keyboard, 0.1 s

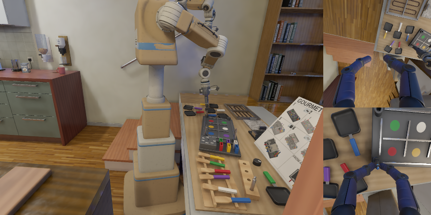R 323 406 1098, 18 98 -8, -26 -3 -96, 7, tips 0 -12 145, 0 12 146. L 360 14 1481, 0 100 0, 18 0 -98, 28, tips 0 23 146, 0 -22 146. Base. Camera 515, 1 35 94, 100 -3 0

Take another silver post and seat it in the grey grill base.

R> r1 z7 thumb 0 -1 0 index 0 2 0
